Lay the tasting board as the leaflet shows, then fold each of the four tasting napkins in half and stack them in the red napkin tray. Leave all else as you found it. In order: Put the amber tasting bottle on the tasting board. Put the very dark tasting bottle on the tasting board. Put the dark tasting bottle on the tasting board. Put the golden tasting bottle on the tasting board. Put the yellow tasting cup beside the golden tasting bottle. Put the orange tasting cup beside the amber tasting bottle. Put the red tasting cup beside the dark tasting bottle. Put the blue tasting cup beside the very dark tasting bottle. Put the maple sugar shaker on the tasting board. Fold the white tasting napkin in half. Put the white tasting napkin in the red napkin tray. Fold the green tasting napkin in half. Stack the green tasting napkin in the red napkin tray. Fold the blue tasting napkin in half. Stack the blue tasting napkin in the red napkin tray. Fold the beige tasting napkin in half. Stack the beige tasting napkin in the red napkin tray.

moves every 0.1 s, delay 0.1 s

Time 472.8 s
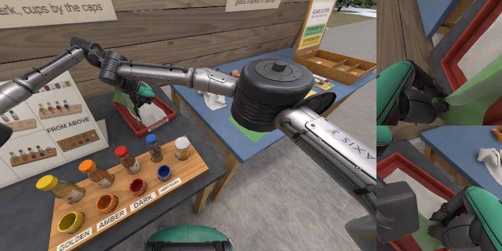C547 R448584359464593510554512583000t519541625i525553626m506545624r489543556l478542551e530534298 L417584395457587523435488425000t516460625i522448626m506452626r490458556l478458551e398545287 E500538

R507514505502500498500e502511501 L507515506502500498500
R507514506502500498500e502514500 L507514506502500498500
R508514506502500498500e503512500 L507513506502500498500
R507513505 L507513506
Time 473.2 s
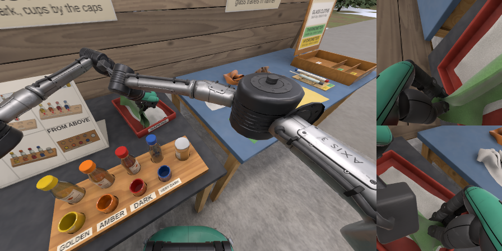C547 R451591361467594513554508584000t519541625i525553626m506545624r489543556l478542551e530540298 L420591397459588526435492425000t516460625i522448626m506452626r490458556l478458551e399549287 E500538

R508513506501500499500 L507514506502500499500
R509514506501500499500e503511502 L508514507502500499500
R509513506502500499500e505514501 L508513507
R508513506502500499500e504512500 L509513507501500499500
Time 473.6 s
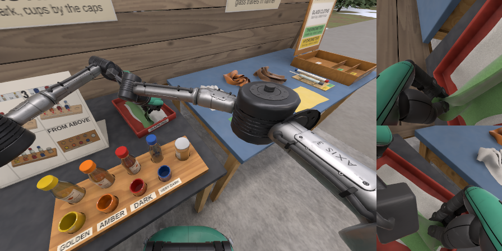C547 R454597364469594514554506584000t519541625i525553626m506545624r489543556l478542551e532543298 L423597400461588527435494425000t516460625i522448626m506452626r490458556l478458551e403551289 E500538

R509512507501500499500e503508500 L509512507
R509512506 L508512506501500499500
R509510506501500499500 L508510507
R509509507 L508510507501501499500
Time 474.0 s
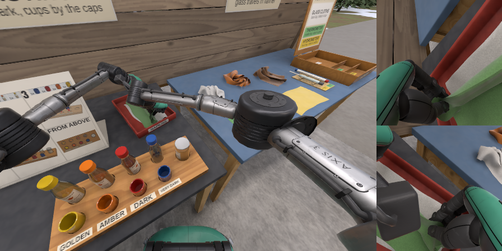C547 R458603367470594515554504584000t519541625i525553626m506545624r489543556l478542551e534548298 L427603403462588528435496424000t516460625i522448626m506452626r490458556l478458551e407553291 E500538

R508509507 L508509507
R508509507 L508508507501500499500
R508508506501500499500 L508508507
R507506505 L507506506501500500500
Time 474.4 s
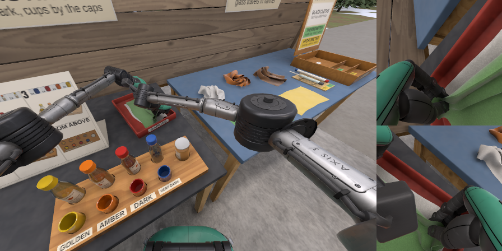C547 R461607370471594516554503584000t519541625i525553626m506545624r489543556l478542551e535550298 L430607406464588529434498425000t516460625i522448626m506452626r490458556l478458551e412555293 E500538

R505504504 L505504504
hold
R501500500
L500500500
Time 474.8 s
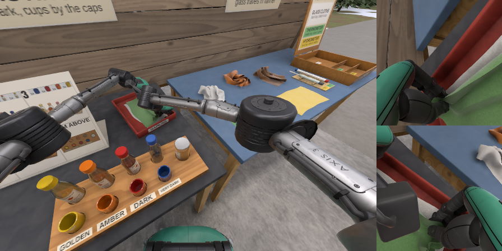C547 R463608371471594517554502584000t519541625i525553626m506545624r489543556l478542551e536551298 L432608407463588530434498425000t516460625i522448626m506452626r490458556l478458551e416555295 E500538

hold
hold
R501499500499500501500t500530486i495483493m498489493l500500501 L500499500500500501500t503470485i497516493m498514491r499499500
Rt498515493i498496498m500501497r500499502l500500502 L500499500499500502500t501485493i500503498m500502496r500501502l501501502
R501498500498500502500t496493499i499509500m500518502r501498507l501498506 L501497501498500502500t499506499i500489500m500487499r500502506l501502505
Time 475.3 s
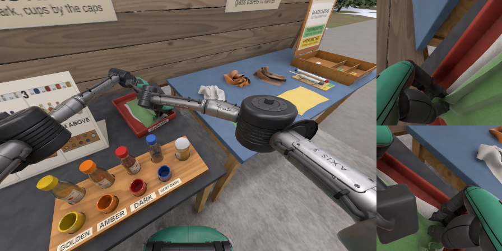C547 R463608372471594516554503584000t520541625i525553626m506545624r489543556l478542551e536551299 L432608407463588529434497425000t517460625i524449626m506452626r490457556l478458551e416555295 E500538

R500496500497500503500t495482500i499515500m500522501r500498506l501498505 L501496501497500503500t498517500i500484500m500482500r500502508l501502507
R501493501497500504500t495478500i499516498m499520501 L501494501497500503500t498520501i499483499m499482500r500501507l500501506
R502491502498500503500t498486501i500511499m500512500r500500502l500500502 L503491501498500503500t499514500i500489499m500488500
R502488501498500502500t500496500i500504499m500505500r500500502 L501488500498500502500t500504500i500496500m500495500r500500502l500500502
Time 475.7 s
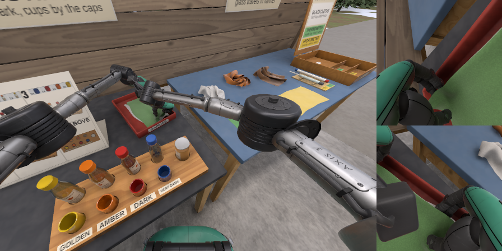C547 R463606372467593513554508584029t515525624i524569626m506568625r490541562l478540556e538550299 L432606408459588526435492425028t515475624i524432625m506432625r490460565l479461558e419553297 E500538

R500484499r500500502l500500502 L500484500
R498478498r500500502 L498478498
R496473496 L496473496
R495473495r500499501l501500501 L495472495
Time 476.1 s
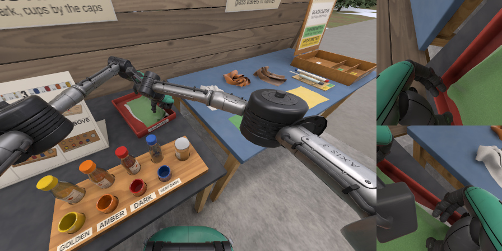C547 R463599371465593511554510583033t515523624i524571625m506571625r490541565l478540558e539548299 L432599407458587525434490425032t515477624i524430626m506429625r490460566l479461560e419550297 E500538

R495477496r500499501 L496477496
R497487498l501499501 L498487497
hold
hold
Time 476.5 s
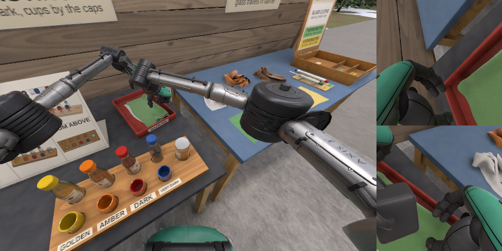C547 R462591370465593511554510583033t515523624i524571625m506571625r490540566l479539560e538544300 L431591406458587525434490425032t515477624i524430626m506429625r490460566l479461560e415548296 E500538

hold
R505491495501500499500t500497500i500503500m500503500 L502491495501499498500t500502500i500498500m500498500e490495497
R510481491503499497500t500491500i500509500m500509500 L504481490501497496500t500508500i500492500m500492500
R515472488505497495500t500486500i500514500m500514500 L507472484502496493500t500513500i500487500m500487500
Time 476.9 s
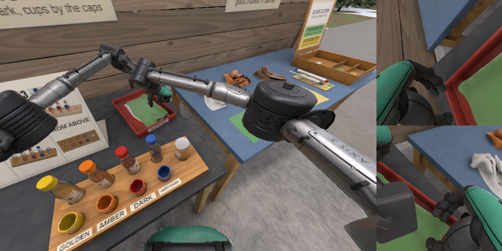C547 R463589369467593512554508584036t515522624i524572625m506573625r490540566l479539560e540544300 L431589405459588525435492424034t515478624i524429626m506428625r490460566l479461560e413547295 E500538

R518469486505497494500t500483500i500517500m500516500 L510468480503495491500t500517500i500484500m500484500
R521467486505496494500t500482500i500517500m500517500 L511467478503494491500t500518500i500483500m500483500
R523469487505495494500t500483500i500517500m500517500e525481502 L512469478502494491500t500517500i500483500m500483500
R524471488505495493500t500485499i500514499m500516500 L512471479502494490500t500517498i500486499m500483499
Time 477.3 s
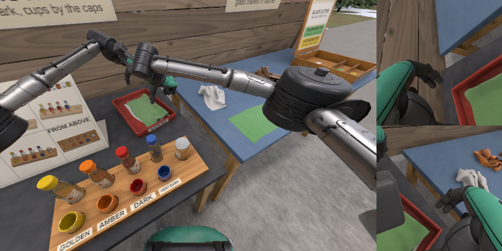C547 R471576364474595518550497587078t515501625i524594625m506593625r490540566l479539560e549538302 L436576397468591526441503419075t515498625i524408626m506408626r490460566l479461560e403545291 E500538

R525474490505495494500t500490498 L513474478503493490500
R526478492505494495500i500504499 L513477477503493490500i500494499m500494500
R526481493505494495500 L514481478502493490500
R527485494505494495500 L516485478502492490500t500501500
